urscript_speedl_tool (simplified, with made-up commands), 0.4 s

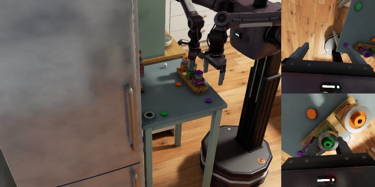R 292 1063 1684, 0 100 0, 30 0 95, 57. L 321 864 1262, 0 100 0, -42 0 91, 110. Base. Camera 2058, -2 60 80, 100 3 0

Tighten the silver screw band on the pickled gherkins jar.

right: speedl(in_tool([0.000, 0.001, 0.001, 0.01, 0.01, 2.00]), a=5)
right: rq_move(145)
left: speedl(in_tool([0.000, 0.000, 0.000, 0.00, 0.00, 0.00]), a=5)
left: rq_move(0)
set_base([0.000, 0.000, 0.000])
